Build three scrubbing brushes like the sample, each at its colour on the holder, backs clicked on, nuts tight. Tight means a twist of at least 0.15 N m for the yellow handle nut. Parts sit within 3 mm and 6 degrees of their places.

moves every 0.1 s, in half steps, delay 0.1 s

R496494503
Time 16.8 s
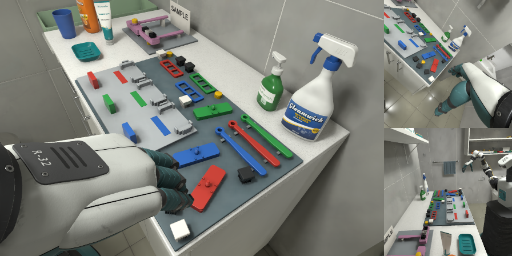C546 R485557274500600500569500573096t515488623i521606624m504606625r487607622l472604602e444561201

Rm500498500
Ri498500500m500481499r500489501l500498501
Ri496500500m500456485r500458494l502476507
Ri495500500m502444462r502436467l506446496
Rm502457456r503448447l507438468
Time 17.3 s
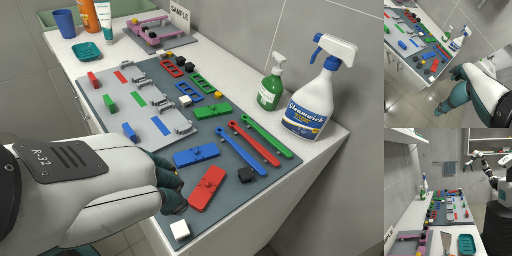C546 R485557274500600500569500573087t515488623i518605624m504574618r487579621l473591608e443561201

Ri498500500m502481468r502475456l504461454
Rr501496478l502488462
Rm500499494
Rm500500495r500501495l501500494
R497492501e510506503
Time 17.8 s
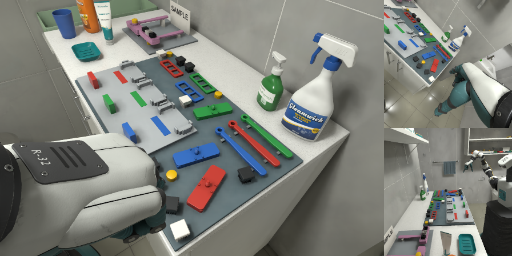C546 R485557274500600500569500573072t515488623i516605624m506543577r490539570l479539561e443561201

R497484501r500500498e508498502
R496474500r500500499e505486498
R496464500501500498500e504474497
R495456502e500462496
R495448502e488444492
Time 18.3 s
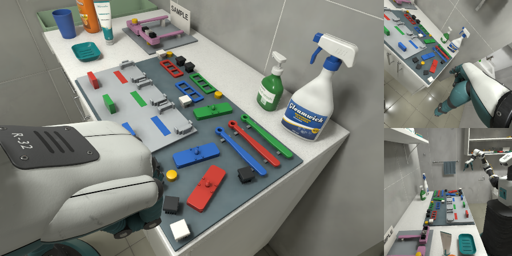C546 R485552274500600501569499573072t515488623i516605624m506544574r490540567l479539560e442556200

R496442503e474424489
R496440503e473422491
R496446503e487438494
R498452504e500454496
R500450504e495448496
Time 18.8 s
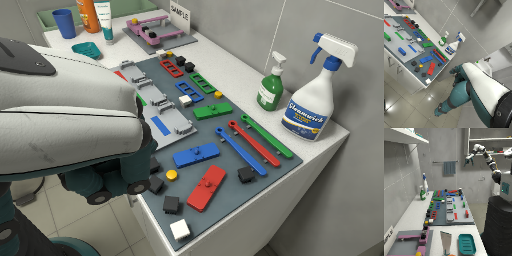C546 R484538273501600500569499573072t515488623i516605624m506544574r490540567l479539560e435537198

R500448504e494444495
R498448504e497448496
R498450504e500452496
R500454504e504458495
R500452504e499452497
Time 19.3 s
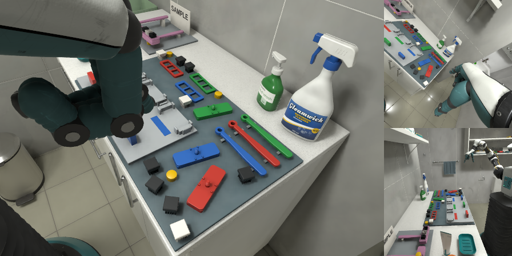C546 R484526273501600501569499573072t515488623i516605624m506544574r490540567l479539560e431521197

R500456504e502456496
R498456504e502458496
R498458504e504462497
R500456504e504460497
R499454506e501456498
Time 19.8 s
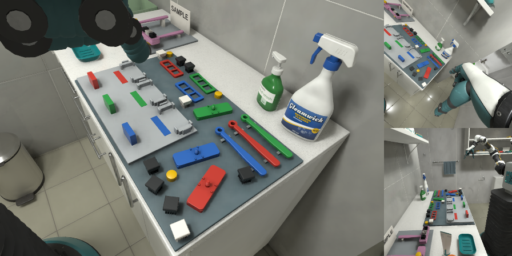C546 R484516273500600500569499573072t515488623i516605624m506544574r490540567l479539560e429507196

R499456506e505458498
R500456504e505458498
R500458504e508464497
R500456504e505462498
R500458504e507464499
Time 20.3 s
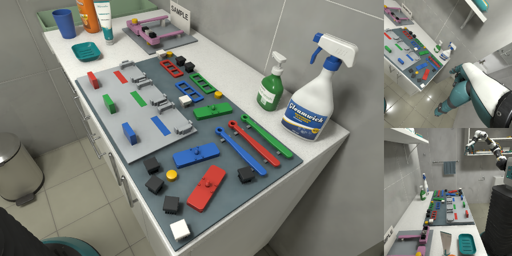C546 R484505273501600500569499573072t515488623i516605624m506544574r490540567l479539560e428494196

R502458505e507462499
R499460506e510468498
R499458506e507464499
R500458504e507464499
R500462504499500502500e510470498
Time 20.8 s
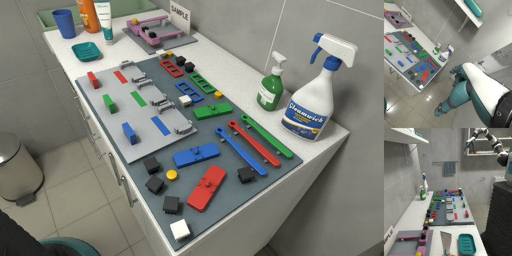C546 R485495274501600500569499573072t515488623i516605624m506544574r490540567l479539560e427482196

R500464504e515476496
R501468507e525488494
R501474507e528500494
R500484504e520506496
hold
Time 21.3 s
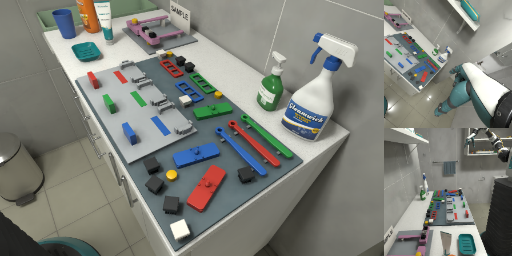C546 R485488274500600500569500573072t515488623i516605624m506544574r490540567l479539560e430475195

hold
hold
hold
hold
hold
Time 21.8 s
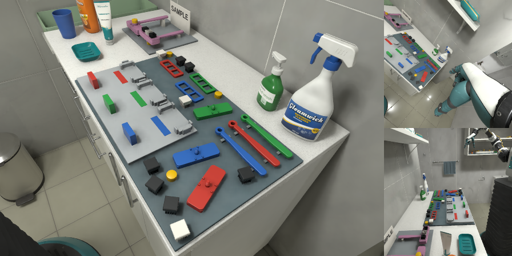C546 R485488274500600500569500573072t515488623i516605624m506544574r490540567l479539560e430475195

R502496505
R505496504499498497500
R512496503499496497500
R519498503502494496500
R528500502502490496500
R535502502503488495500
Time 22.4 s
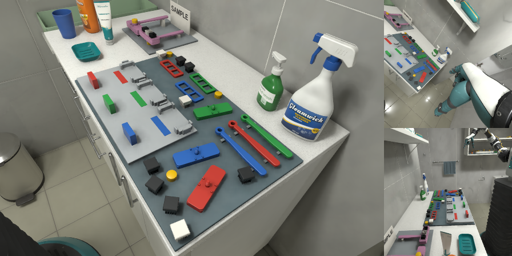C546 R488488274502600501566498575072t515488623i516605624m506544574r490540567l479539560e432477195

R540504500501488494500
R547508501501486494500
R551514501501484494500
R556522503501482494500
R561530503502482492500
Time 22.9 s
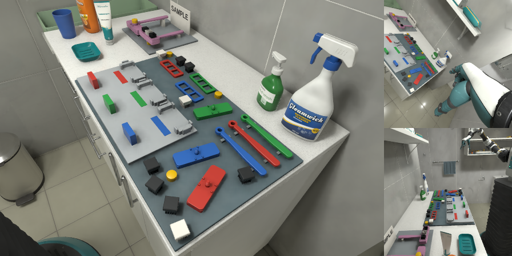C546 R500492272506600503556494583072t515488623i516605624m506544574r490540567l479539560e442487197

R564538505502482492500
R567548508501480494500
R567558513500480496500e544566537
R563566517497480496500e544574546
R558574522497480496500e543578552
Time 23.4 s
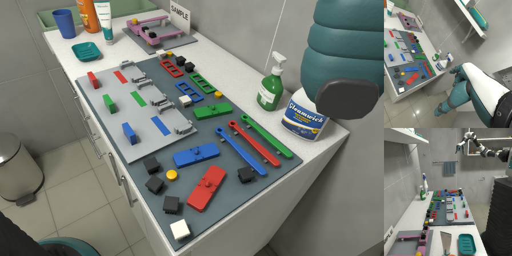C546 R517505274510599506540490591072t515488623i516605624m506544574r490540567l479539560e456506205

R556584527497480496500e537578556
R551598532496478498500e532580562
R541600538496476500500
R532602545495476502500
R522606551495476502500
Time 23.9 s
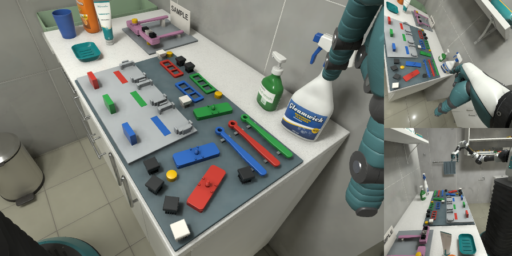C546 R531529281510599506521492598072t515488623i516605624m506544574r490540567l479539560e466526221

R512606553495476502500
R502604555495474502500
R492600556496474505500
R485594557496474505500
R482586556496476505500
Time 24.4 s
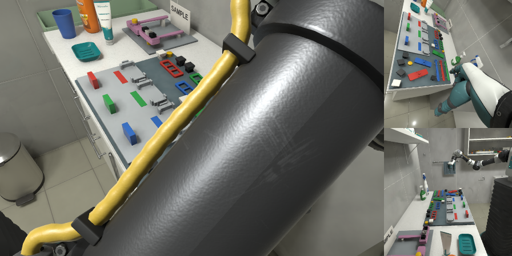C546 R533558295505600503498497600072t515488623i516605624m506544574r490540567l479539560e468543239

R477576551496478503500
R474566548496478503500
R473558542496480503500
R473548538498484504500
R476536531499486502500
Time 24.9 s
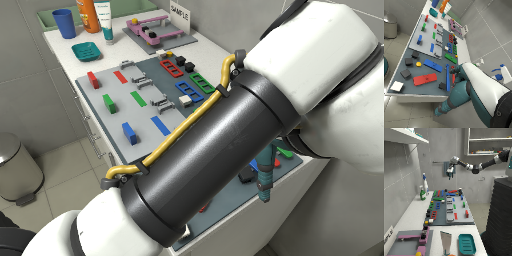C546 R527577308501600501478500598072t515488623i516605624m506544574r490540567l479539560e466553255

R480528523499488502500
R486516515
R492506507500498500500
hold
R496496500
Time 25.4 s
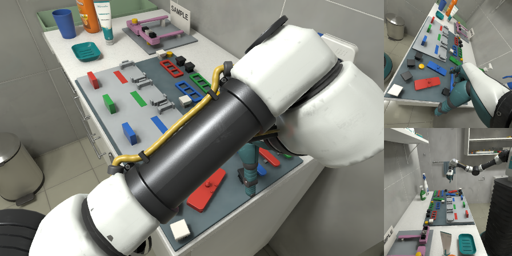C546 R525583312500600500472500596072t515488623i516605624m506544574r490540567l479539560e464556260

hold
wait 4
R494492499
hold
hold
R496496500
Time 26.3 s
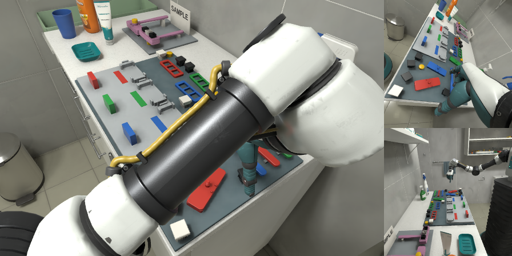C546 R524583312500600500472500596072t515488623i516605624m506544574r490540567l479539560e464556259

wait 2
B502501502
B507506507
B516514515
B525522523
B532528530
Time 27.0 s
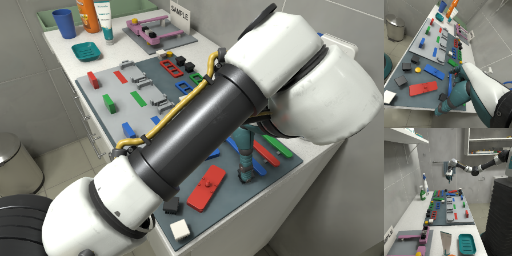C546 R523582322500600501469499595072t515488623i516605624m506544574r490540567l479539560e465556266

R500500513497498501500 B537532535
B540535538
B541537539
R497496496 B539535537
B536532535
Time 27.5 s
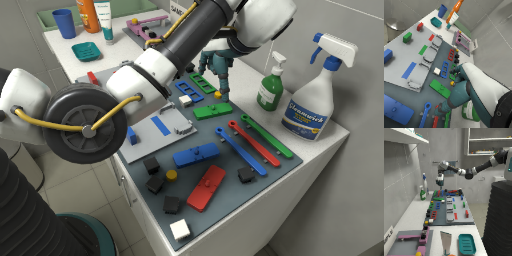C546 R517583374500600500456500590072t515488623i516605624m506544574r490540567l479539560e467556308

B532529532
B525522525
B518515517
B509507508
hold
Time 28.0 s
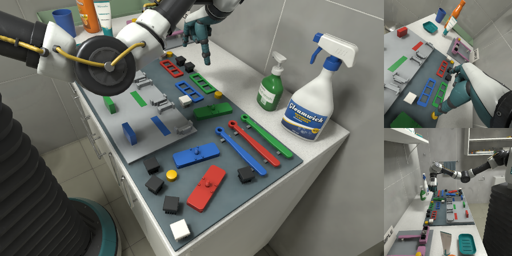C546 R508583408500600500447500585072t515488623i516605624m506544574r490540567l479539560e465556339

hold
hold
hold
hold
hold
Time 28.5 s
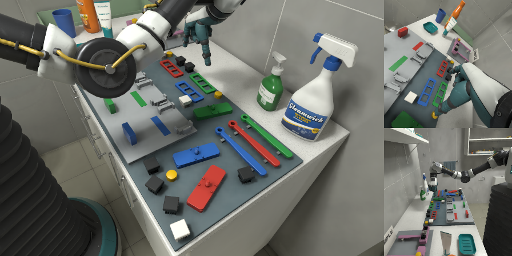C546 R509583407500600500447500585072t515488623i516605624m506544574r490540567l479539560e465556341

hold
hold
hold
hold
R492500498500496500500t500506502i499494502
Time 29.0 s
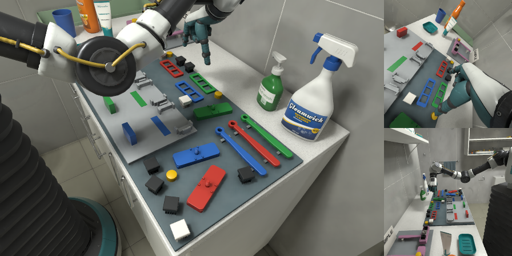C546 R509583407500600500447500585072t515488623i516605624m506544574r490540567l479539560e465556341

R487504496500494500500t500512501i499489501
R485506495500492500500i500488501
R486510493500492500500t500511499i500489497
R487518494500494500500t500509495i500489489
R490526497500496500500t500511489i501486483
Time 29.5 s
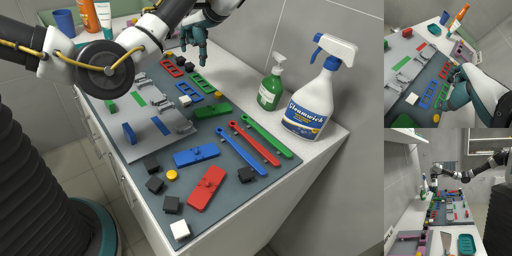C546 R506585406500600500442500582050t515502624i515590624m506544574r490540567l479539560e464557340

R492532498501496498500t500512484i501489486
R492536498t501510486i501497492
R495538497t500505492i500499498
R496540498500500500500t500503498i500497499r500500499
R496542498t500500499i500499500
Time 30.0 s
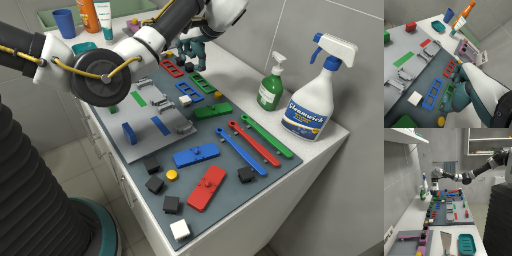C546 R505595406500600500441500581029t516517607i516578608m506544574r490540567l479539560e462560339

R496540498
R498538499i500501500
R498534499
R496526498
R496518498
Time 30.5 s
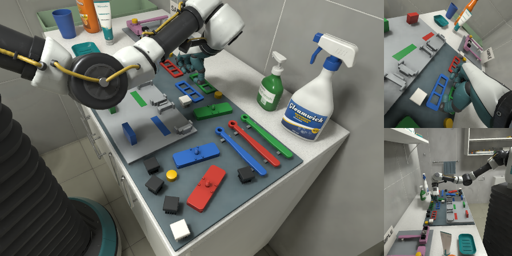C546 R505606406500600500441500580028t516517606i516576608m506544574r490540566l479539560e460563341

R496514500
R496510500
R496504498
hold
hold
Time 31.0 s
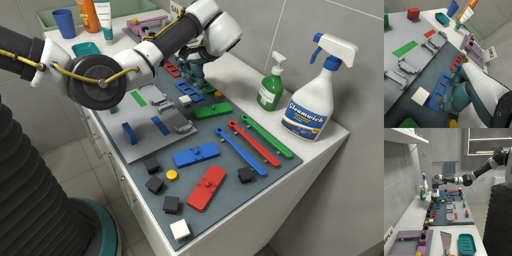C546 R505609406500600500441500580028t516517606i516576608m506544574r490540566l479539560e459564341

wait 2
R497504501
R496514503
R496528503
R496538498
R496534498
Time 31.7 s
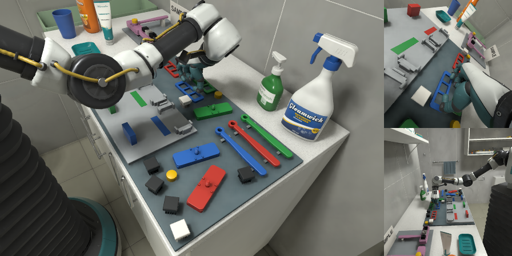C546 R505614407500600500441500581028t516517606i516576608m506544574r490540566l479539559e458564342

R496522498
hold
R496500498
hold
hold
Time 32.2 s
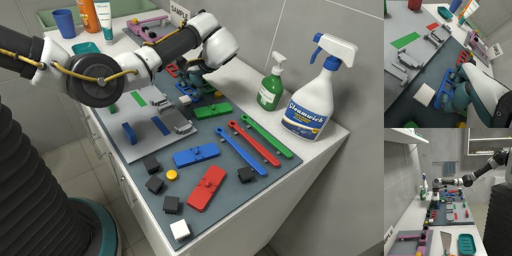C546 R505618406500600500441500580028t516517606i516576608m506544574r490540566l479539560e457565344

Rt500505500i500495500
hold
Ri501495500
Rt501503500i501495500
Ri500499500
Rt501500500i500501500
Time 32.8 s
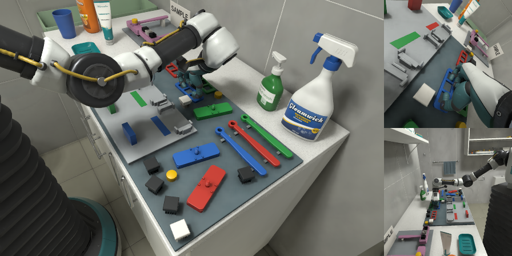C546 R505618407501600500441500580021t516521606i517571608m506544574r490540566l479539560e457565344

Ri500497499m500500499
Rt500501499i501495498m500500497r500501498l500501498
Rt500503499i501494498r500500497l500500498
Ri501495499m500500497l500500497
Rm500500497r500500497l500500498
Rt500504499i501494499
Rm500500498r500501498l500501498
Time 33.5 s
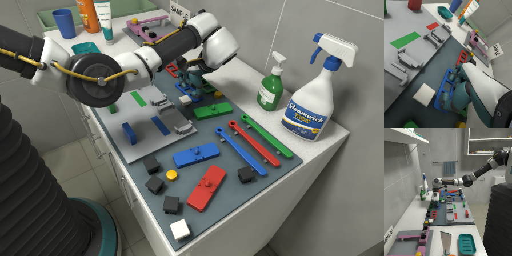C546 R505618407500600500441500580020t516522606i517571608m506544570r490540562l479539556e457565344

Rt500505499i501493498m500500498r500501498
hold
R496498498t500506498i501491497m500500497r500501498l500501498
R496488498
R496474498t500507498i501490497m500501498r500501498l500501498
R496452494t501508497i502490496m500501498r500501498
R493438483
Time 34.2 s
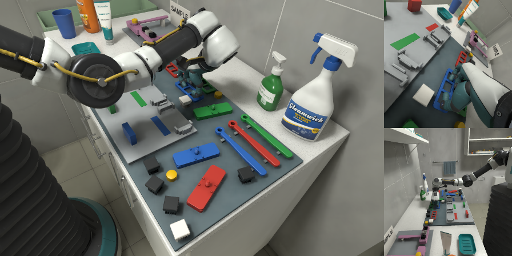C546 R505616407500600500441500580020t516522607i517570608m506544566r490542559l478541553e458564343

R487446458500502500500t501509497m500500498r499501498l500500499
R482464433
R473484404500504500500
R469492387
R468496388499502502500
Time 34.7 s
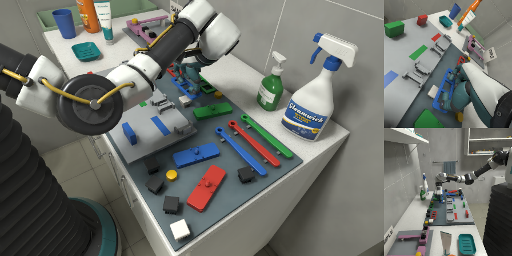C546 R502606394501600500442501582021t517522607i518570608m506545563r489543557l478541552e461565322

R470496403501502503500
R477504429
R484510454500502500500
R492508480
hold
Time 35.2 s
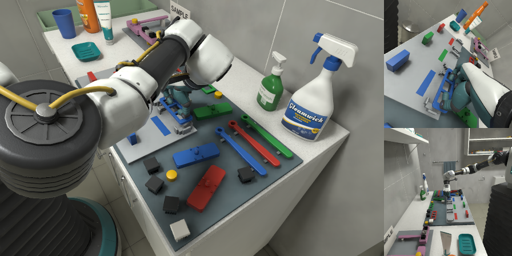C546 R496608372500600500443500582021t517522607i518570608m506545563r489543557l478541552e466545290

R500498500499500502500
hold
hold
hold
hold
hold
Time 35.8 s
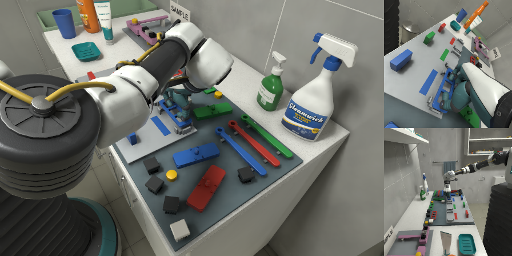C546 R495608371500600500444500583021t517522607i518570608m506545563r489543557l478541552e466544290

R499498502
hold
hold
hold
R496504503
R497512505496498503500
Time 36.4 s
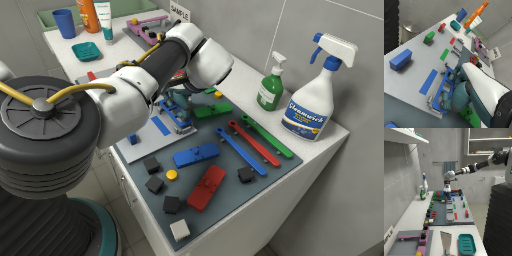C546 R496608371500600500444500583021t517522607i518570608m506545563r489543557l478541552e466545290

R496518503
R496516503
R497508501
Rt499509497i501490497r500500499l501501499
hold
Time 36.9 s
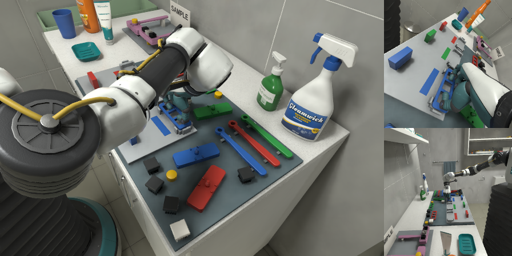C546 R495612371499600498443501582021t518522607i518570607m506545563r489543556l478541552e464550293

hold
Rt499507498i501492498
Rt499502499i500497499
Rt500499500i500501500
Rt500496500i500503500
Rt498494500i499505500
Rt498492501i499508500m500499505r500498503l500499501
Ri499508500m500500506r500498506l501498505
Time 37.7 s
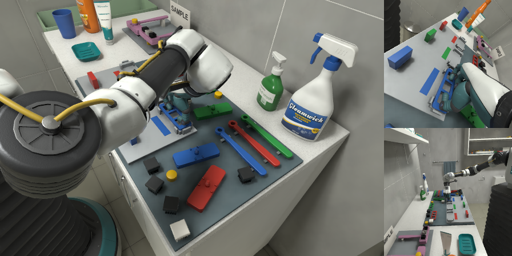C546 R495612372498600498443501582025t517519607i517572607m506545563r490543556l478542551e464551293

Rt499495501i499506500m500500506r500499505l501498504
Rt499496501m500500506r500500503l501498506
Ri499502501m500499505r500500502
Rt500498501r500500502l500499504
R500498500t500499500i499501501m500500502r500500502l500500502
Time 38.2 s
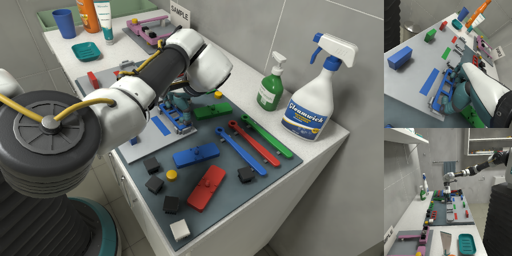C546 R495612372499600498443501582033t515513608i516580607m506544572r490541562l479539557e464551293

Rr500500502
R500496500r500500502
R498494499t500500501i499500500
R498490499t500501500i500499500
R497486501i500498500r500499501
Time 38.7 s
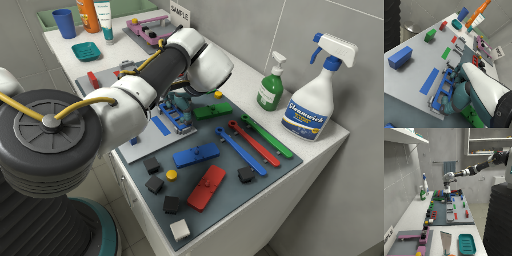C546 R496611371498600498443501582034t515513609i516580608m506544574r490541565l478539559e464550293

R497482501t500502499
R497482501
hold
R497494501
hold
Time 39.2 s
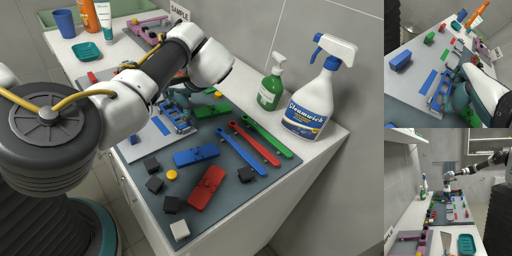C546 R495609371498600498443501582031t515515608i516579608m506544574r490540566l479539559e465548292

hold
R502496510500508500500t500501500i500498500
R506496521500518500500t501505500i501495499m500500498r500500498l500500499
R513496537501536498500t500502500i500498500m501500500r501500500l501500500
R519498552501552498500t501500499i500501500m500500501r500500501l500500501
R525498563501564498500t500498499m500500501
